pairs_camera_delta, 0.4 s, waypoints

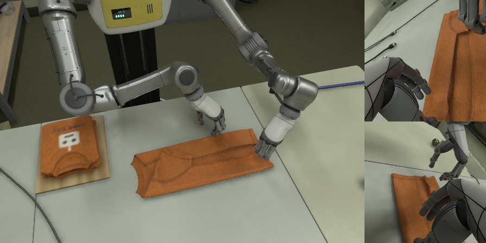R 98 12 1041, -4 62 78, 88 39 -26, 39, tips 14 23 134, 25 78 135, 7 79 136, -11 79 132. L 290 89 997, 1 61 79, 64 -61 46, 40, tips 14 -23 134, 25 -79 135, 6 -79 135, -11 -79 131. Base. Camera 905, 0 -64 -77

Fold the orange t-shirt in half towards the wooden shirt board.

R: position x=+96 y=-3 z=+19 rotation rx=-0.6 ry=-15.1 rz=-22.8 grip=-1 thumb thumb_x=+0 thumb_y=+0 thumb_z=+0 index index_x=+0 index_y=+0 index_z=+0 middle middle_x=+0 middle_y=+0 middle_z=+0 ring ring_x=+0 ring_y=+0 ring_z=+0 | L: position x=+0 y=+23 z=-1 rotation rx=-2.7 ry=+15.4 rz=+23.1 grip=-1 thumb thumb_x=+0 thumb_y=+0 thumb_z=+0 index index_x=+0 index_y=+0 index_z=+0 middle middle_x=+0 middle_y=+0 middle_z=+0
